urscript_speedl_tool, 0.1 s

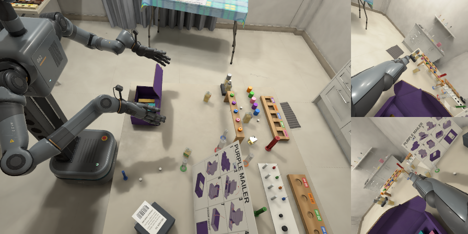R -68 717 620, 54 29 79, 69 38 -61, 27, tips 59 103 74, 33 143 96, 6 149 106, -22 144 97. L -57 719 899, 49 31 -81, -72 -38 -58, 28, tips 58 -103 74, 33 -143 97, 6 -153 102, -22 -144 97. Base. Camera 941, 5 80 60, 100 -6 0

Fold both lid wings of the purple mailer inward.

speedl(in_tool([0.014, -0.056, 0.055, 0.00, 0.00, 0.00]), a=5) # right
rq_move(185) # right
set_thumb([0.000, 0.000, 0.000]) # right
set_index([0.000, 0.000, 0.000]) # right
set_middle([0.000, 0.000, 0.000]) # right
set_ring([0.000, 0.000, 0.000]) # right
speedl(in_tool([0.017, 0.055, 0.059, 0.00, 0.00, 0.00]), a=5) # left
rq_move(181) # left
set_thumb([0.000, 0.000, 0.000]) # left
set_index([0.000, 0.000, 0.000]) # left
set_middle([0.000, 0.000, 0.000]) # left
set_ring([0.000, 0.000, 0.000]) # left
set_base([0.000, 0.000, 0.00])
